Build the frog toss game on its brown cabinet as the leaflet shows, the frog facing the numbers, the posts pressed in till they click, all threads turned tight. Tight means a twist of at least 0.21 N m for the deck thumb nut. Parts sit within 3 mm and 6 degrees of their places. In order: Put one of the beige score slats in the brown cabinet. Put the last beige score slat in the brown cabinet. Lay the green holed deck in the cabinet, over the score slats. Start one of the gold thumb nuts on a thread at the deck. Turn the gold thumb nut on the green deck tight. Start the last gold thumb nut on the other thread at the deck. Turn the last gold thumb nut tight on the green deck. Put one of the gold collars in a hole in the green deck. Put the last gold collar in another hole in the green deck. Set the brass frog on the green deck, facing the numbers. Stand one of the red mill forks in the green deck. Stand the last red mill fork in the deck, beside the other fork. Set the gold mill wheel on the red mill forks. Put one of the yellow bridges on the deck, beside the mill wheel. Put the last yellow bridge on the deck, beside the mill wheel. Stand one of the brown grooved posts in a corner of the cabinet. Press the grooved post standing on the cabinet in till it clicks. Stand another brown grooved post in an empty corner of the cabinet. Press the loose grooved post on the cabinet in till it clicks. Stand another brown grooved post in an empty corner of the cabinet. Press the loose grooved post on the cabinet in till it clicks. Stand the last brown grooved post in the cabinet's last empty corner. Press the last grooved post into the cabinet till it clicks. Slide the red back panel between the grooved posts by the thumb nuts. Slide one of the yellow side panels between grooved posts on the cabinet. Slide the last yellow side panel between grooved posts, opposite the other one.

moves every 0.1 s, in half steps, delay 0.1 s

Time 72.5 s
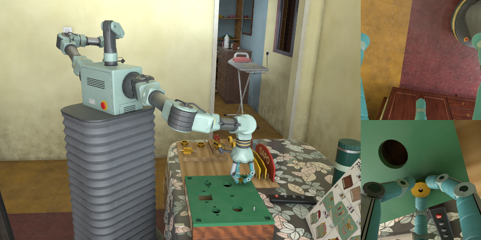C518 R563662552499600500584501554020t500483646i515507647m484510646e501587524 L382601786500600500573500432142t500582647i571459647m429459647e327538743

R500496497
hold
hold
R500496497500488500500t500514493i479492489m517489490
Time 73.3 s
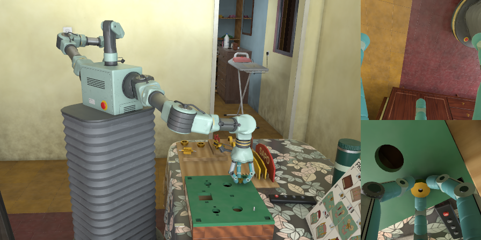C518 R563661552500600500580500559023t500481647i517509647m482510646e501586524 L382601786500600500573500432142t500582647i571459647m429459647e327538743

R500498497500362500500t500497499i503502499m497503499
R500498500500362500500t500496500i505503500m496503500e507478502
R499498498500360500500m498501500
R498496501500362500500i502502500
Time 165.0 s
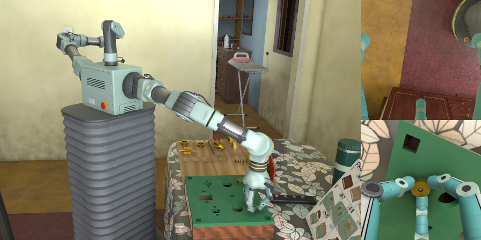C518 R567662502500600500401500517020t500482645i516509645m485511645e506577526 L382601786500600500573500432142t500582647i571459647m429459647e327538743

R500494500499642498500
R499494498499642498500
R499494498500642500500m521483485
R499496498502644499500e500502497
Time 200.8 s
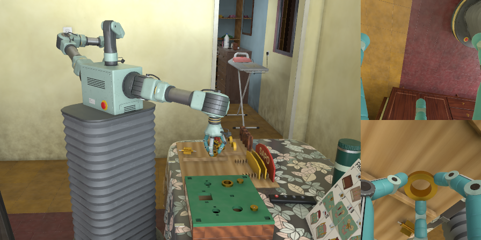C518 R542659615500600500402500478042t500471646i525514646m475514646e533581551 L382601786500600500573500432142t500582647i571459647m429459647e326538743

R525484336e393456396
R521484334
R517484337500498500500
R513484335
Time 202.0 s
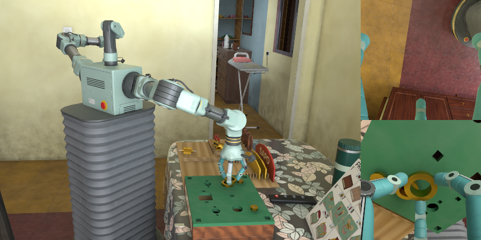C518 R550652534500600500403500476042t500471646i525515646m475514646e489564519 L382601786500600500573500432142t500582647i571459647m429459647e327538743

R507508346
R505520370499498498500
R505534404e518540501
R502532439
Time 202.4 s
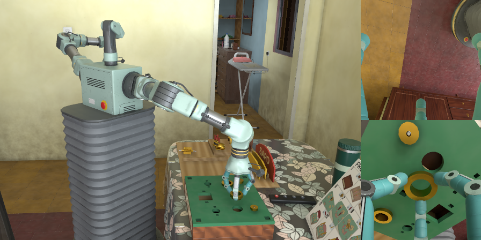C518 R552655509500600501403500475041t500471646i525514646m475514646e488566519 L382601786500600500573500432142t500582647i571459647m429459647e327538743

R500522472
R498506488497500500500
hold
R497496500
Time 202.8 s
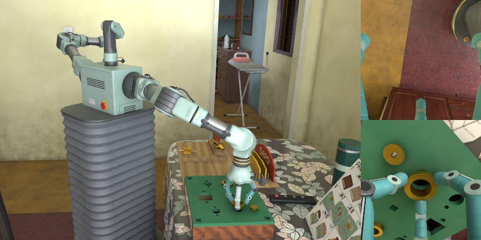C518 R553659504500600500403500475041t500471646i525514646m475514646e490570519 L382601786500600500573500432142t500582647i571459647m429459647e327538743

hold
hold
hold
Rt500512495i485492494m513491494
R496498501
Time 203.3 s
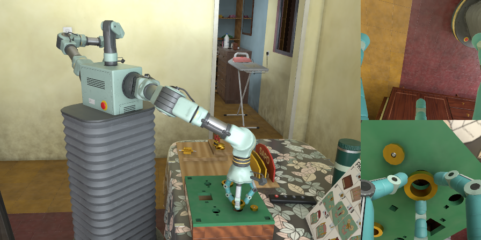C518 R553659504500600499403500475041t500471646i525514646m475514646e490570519 L382601786500600500573500432142t500582647i571459647m429459647e327538743

hold
hold
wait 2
R497500500503500500500
R497506500
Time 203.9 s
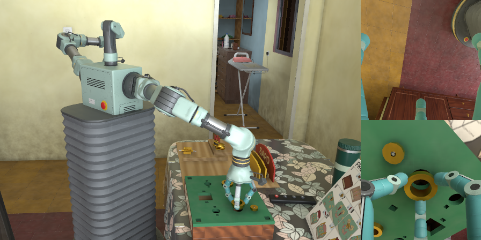C518 R552659504500600499403500475041t500471646i525514646m475514646e490570519 L382601786500600500573500432142t500582647i571459647m429459647e327538743

R497510500504500502500
R497512500501500502500
R497512500
R497512500
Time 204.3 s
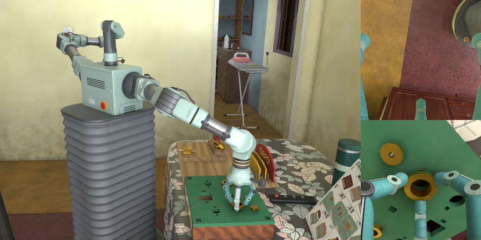C518 R552660504499600501403500475041t500471646i525514646m475514646e491571519 L382601786500600500573500432142t500582647i571459647m429459647e327538743

R497508500
R497504500
hold
hold
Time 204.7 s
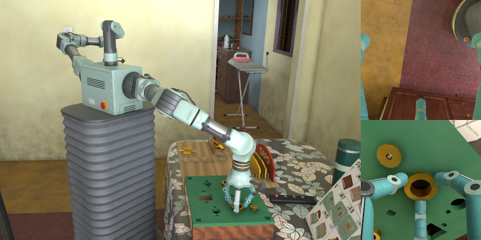C518 R552662504499600501403500475041t500471646i525514646m475514646e491572519 L382601786500600500573500432142t500582647i571459647m429459647e327538743

Rt500509497i489493496m511494496
R499496498t500503499i496498499m504498499
Rt500499500i501500500m499500500
Rt500498500i502501500m498501500
R497494500t500497500i503502500m497501500
R497488500t500496500i503502500m497502500
R497470500t500497500i503502500m497502500
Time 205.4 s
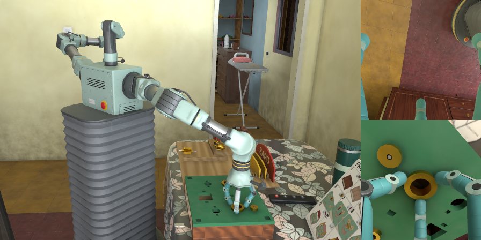C518 R552662504499600501403500475047t500468646i527516646m473515646e491572519 L382601786500600500573500432142t500582647i571459647m429459647e327538743

R498452510m497502500
R499448547t500499500i502501500
R500454592500502500500m499501500e483464498
R502468632500504500500e493472501
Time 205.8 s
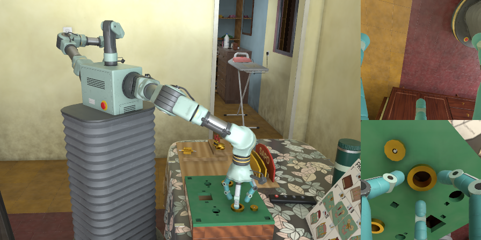C518 R552656506499600500403500475054t500465646i530517646m469517647e490568519 L382601786500600500573500432142t500582647i571459647m429459647e327538743

R502480655500506500500t500499500e507480505
R502490665500506500500e520488509
R503496670502506499500e537500514
R503500670e548508518
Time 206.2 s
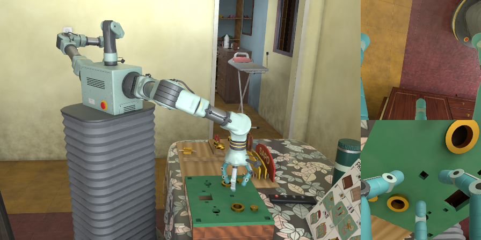C518 R552653530500600500402500478055t500464646i531518646m469517647e490564520 L382601786500600500573500432142t500582647i571459647m429459647e327538743

R503500670502506499500e560516523
R503502670501506502500e574524531
R503502670501506502500
R503502670500506500500
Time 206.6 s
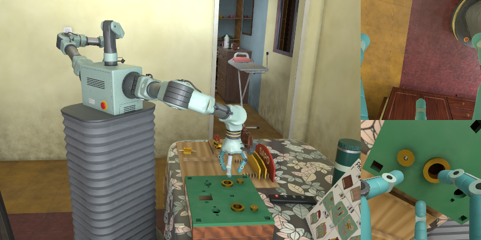C518 R553653558500600500402500481055t500464646i531518646m469517647e499566523 L382601786500600500573500432142t500582647i571459647m429459647e327538743

R503502670
R502502668500506500500
R503500670
R503500670502506499500
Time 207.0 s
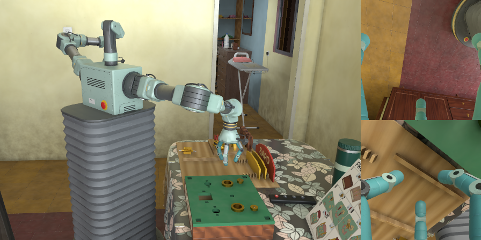C518 R554654586500600500401500483055t500464646i531518646m469517647e515571533 L382601786500600500573500432142t500582647i571459647m429459647e327538743

R503500670502506499500
R503502670502506499500
R503502670500506500500
R503502670
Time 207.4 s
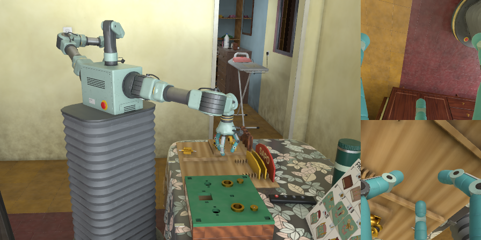C518 R554654614500600500401500487055t500464646i531518646m469517647e532579550 L382601786500600500573500432142t500582647i571459647m429459647e327538743

R502502668500506500500e573538651
R502502668e562530656
R504504667502506499500e550524660
R504510661
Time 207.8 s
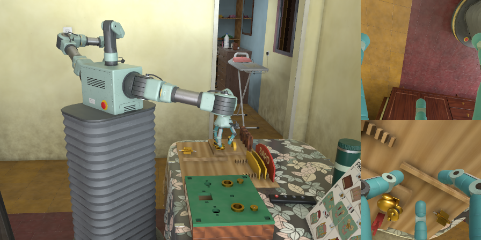C518 R555655643500600500400500490055t500464646i531518646m469517647e544587574 L382601786500600500573500432142t500582647i571459647m429459647e326538743

R503516650502504499500
R500522621500504500500
R499526588
R501520548
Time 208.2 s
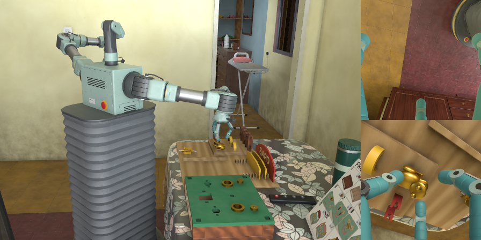C518 R555658668500600500400500492055t500464646i531518646m469517647e549591599 L382601786500600500573500432142t500582647i571459647m429459647e326538743

R501512520
hold
hold
hold
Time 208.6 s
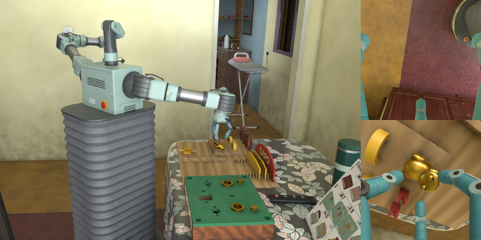C518 R555661675500600499400499493055t500464646i531518646m469517647e549593605 L382601786500600500573500432142t500582647i571459647m429459647e326538743

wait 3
R500498497
hold
hold
R500514497t500491500i508505500m492505500
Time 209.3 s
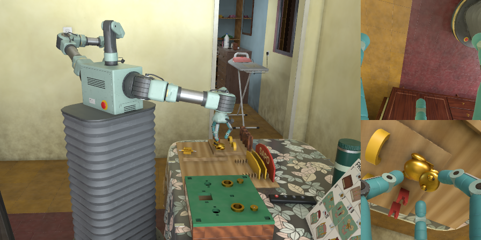C518 R556661675500600500400500493055t500464646i531518646m469517647e549593605 L382601786500600500573500432142t500582647i571459647m429459647e326538743

R502530496t500490500i509505500m491506500
R500548497502500499500m492505500
R499556496
R499554498
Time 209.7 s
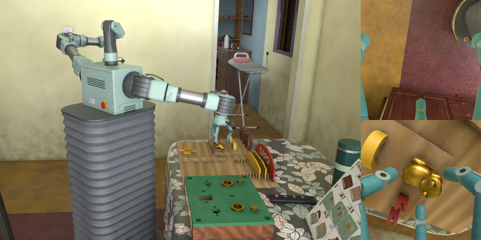C518 R556666675500600500400500493074t500455646i539522646m461522647e549595605 L382601786500600500573500432142t500582647i571459647m429459647e326538743

R500544497
R500526497
hold
hold
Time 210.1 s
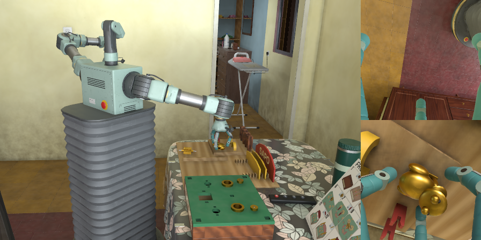C518 R556673675500600500400500493075t500454646i539523646m461523647e547599606 L382601786500600500573500432142t500582647i571459647m429459647e326538743

hold
R499498498t500504500i496498500m504498500
Rt500512500i490494500m510494500
Ri490494500m510494500
Rt500511500i490494500m510494500
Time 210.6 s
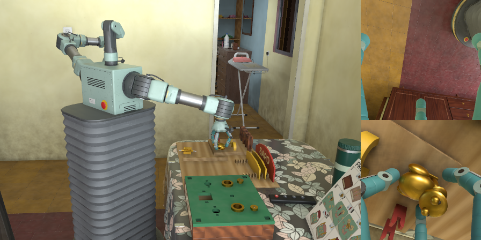C518 R556673675500600500400500493063t500461646i534520647m466520647e547600606 L382601786500600500573500432142t500582647i571459647m429459647e326538743

Rt500497500i490494500m511494500
Ri490494500m510494500
Ri490494500m510494500
Rt500508499i498499498m502499498
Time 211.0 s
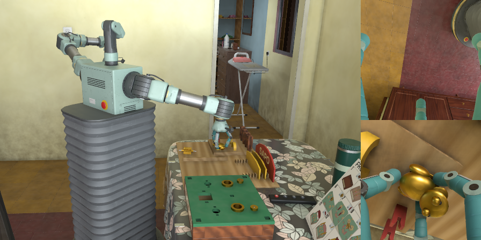C518 R556673675500600500400500493047t500459647i524513647m477513647e547600606 L382601786500600500573500432142t500582647i571459647m429459647e326538743

Rt500513498i494497496m505497496
Rt500517497i489495494m510495494
R499494498t500513497m511494495
R497474497t500513497i488493495m511493495
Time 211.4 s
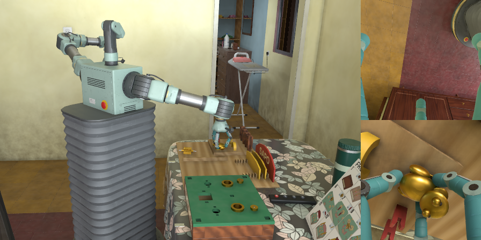C518 R556674675500600500400500493043t500464647i523513646m478513645e547600606 L382601786500600500573500432142t500582647i571459647m429459647e326538743

R497454493
R495434463
R495430424
R494438381
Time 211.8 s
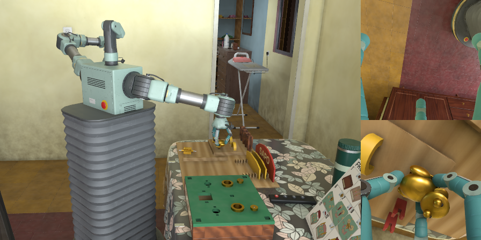C518 R556667672500600500400500493042t500465647i522514646m478513645e548597604 L382601786500600500573500432142t500582647i571459647m429459647e326538743

R496452354i488493495m512493495
R493464339
R492472334
R491476333
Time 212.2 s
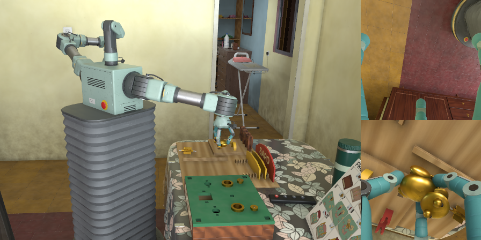C518 R555659649501600501400501493042t500465647i522514646m478513646e546590582 L382601786500600500573500432142t500582647i571459647m429459647e326538743

R492478334m513494495
R492478334
R492478334
R491478333
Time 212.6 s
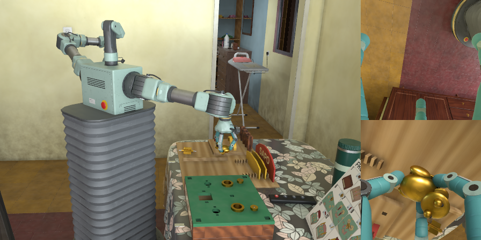C518 R554656621500600501400500493042t500466647i522514646m479514646e537583557 L382601786500600500573500432142t500582647i571459647m429459647e326538743

R489478334i487493495m513494495
R489478334e398448402
R489478334e397454414
R492480334e394458423
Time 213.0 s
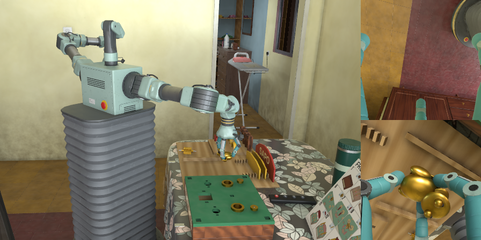C518 R553653594500600500400500493042t500466646i522515646m479515646e521573538 L382601786500600500573500432142t500582647i571459647m429459647e326538743

R492478334e395458433
R491482333e405462449
R491480333i486494495m513494495e408466456
R491482333e418470466
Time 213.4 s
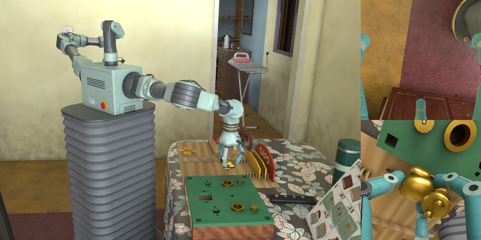C518 R552650563500600501400500493042t500466646i522515646m479515646e500565524 L382601786500600500573500432142t500582647i571459647m429459647e327538743

R489488334e429480473
R490498341i487493494m514494494
R492508353
R494522384
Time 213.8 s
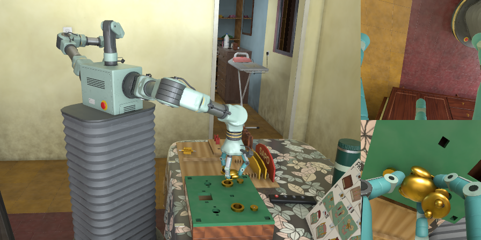C518 R551650539500600501400500493042t500467646i522516646m478515646e491563520 L382601786500600500573500432142t500582647i571459647m429459647e327538743

R494532420
R496526457
Ri487494495m514495494
R498502494497500500500
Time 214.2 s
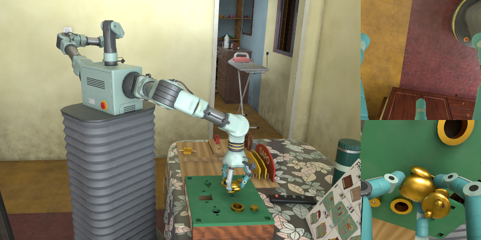C518 R551655526500600501400500493042t500467646i522516646m478515646e488564519 L382601786500600500573500432142t500582647i571459647m429459647e327538743

hold
R497496500
hold
hold
hold
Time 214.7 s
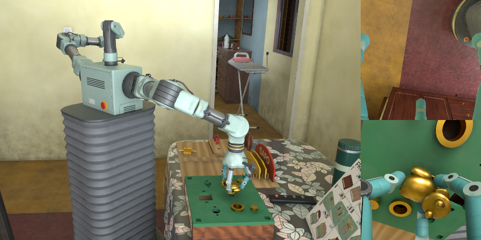C518 R551655526500600499400500493042t500467646i522516646m479516646e489564519 L382601786500600500573500432142t500582647i571459647m429459647e327538743

R497494503
hold
hold
Rt500509497i487495495m514495494
hold
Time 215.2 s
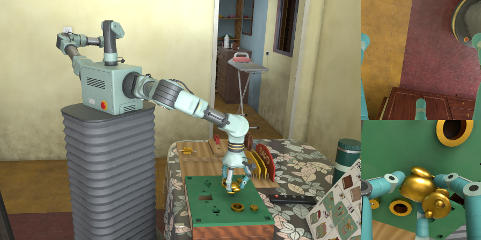C518 R551655526500600499400500493042t500467646i522516646m479516646e488564519 L382601786500600500573500432142t500582647i571459647m429459647e327538743

hold
R499498498503500503500
R502502499503498507500
R507506499504498512500
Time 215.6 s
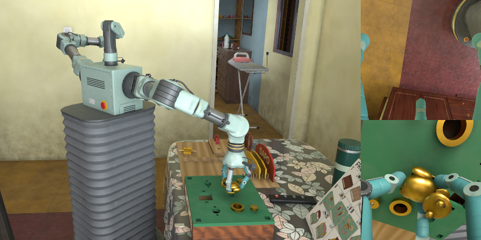C518 R551655526499600500400499493042t500468646i522517646m479516646e489564519 L382601786500600500573500432142t500582647i571459647m429459647e327538743

R508508501504498512500
R506510501505500509500
R502510499
R497508500
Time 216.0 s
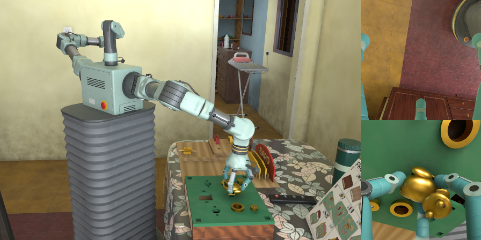C518 R552657526493600503401493492042t500468646i522517646m479516646e493565521 L382601786500600500573500432142t500582647i571459647m429459647e327538743

R497508500
R497508500
R498510501
R497510500
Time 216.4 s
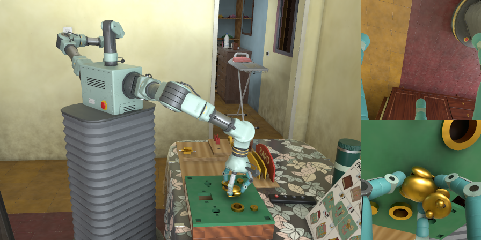C518 R552659526493600503401493492042t500468646i522517646m479516646e495567521 L382601786500600500573500432142t500582647i571459647m429459647e327538743

R497508500
hold
hold
Ri486494494
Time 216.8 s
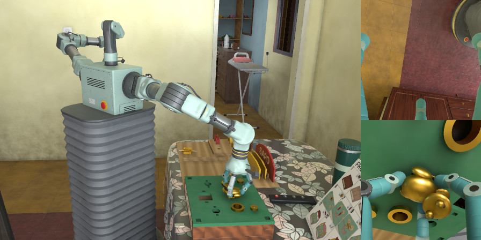C518 R552661526493600503401493492042t500468646i522517646m479516646e495567521 L382601786500600500573500432142t500582647i571459647m429459647e327538743

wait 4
R497498500
hold
hold
R497500500t500508498i488495496m512496496
Rt500503499i494498498m505498498
Rt500499500i501500500m499500500
R499498498t500498500i501501500m498501500
Rt500497500i502501500m497502500
Rt500496500i503502500m497502500
Rt500491500i511505500m488505500
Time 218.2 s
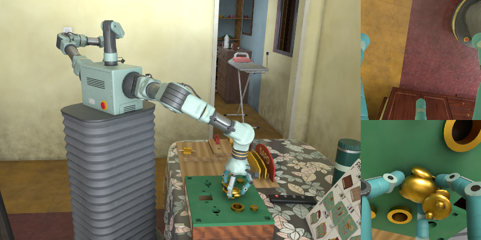C518 R552661526493600503401493492046t500465646i524518646m477517646e495568521 L382601786500600500573500432142t500582647i571459647m429459647e327538743

Rt500491500i513505500m487505500
Rt500494500i511503500
Rm494501500
Ri503500500
